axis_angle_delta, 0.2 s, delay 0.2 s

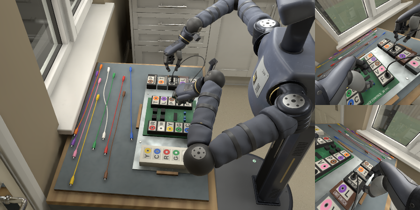R 454 -230 90, -5 28 -96, 96 26 3, 9, tips 15 30 124, 15 64 126, 7 43 74, -10 40 66, -21 39 59. L 392 -5 108, -5 -25 -97, -98 19 0, 22, tips 15 -28 125, 24 -66 125, 6 -66 125, -10 -40 66, -21 -40 59. Base. Camera 445 889 977, 5 -70 -71, -100 -8 1

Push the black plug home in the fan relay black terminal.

right position: 0.0 -1.4 1.0; rotation: -0.63 -0.20 0.75 17.4; gripper: 0.9; thumb: 0.0 0.0 0.0; index: 0.0 0.0 0.0; middle: 0.0 0.0 0.0; ring: 0.0 0.0 0.0; little: 0.0 0.0 0.0
left position: 0.0 0.0 0.0; gripper: 2.3; thumb: 0.0 0.0 -0.1; index: 0.0 0.0 0.0; middle: 0.0 0.0 0.0; ring: 0.0 0.1 0.0; little: 0.0 0.0 0.0
base: 0.0 0.0 0.0
